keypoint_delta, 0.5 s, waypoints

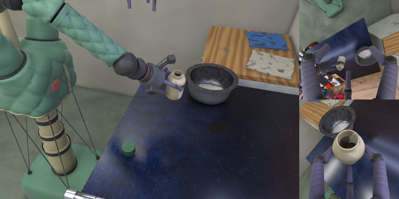R 87 544 740, 67 63 39, 63 -21 -75, 78. L -22 324 968, 0 100 0, 28 0 96, 102. Camera 1628, 0 64 77, 100 0 0

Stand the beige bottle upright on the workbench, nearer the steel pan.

R449594434497517479501491510 L500500500501500499501501499
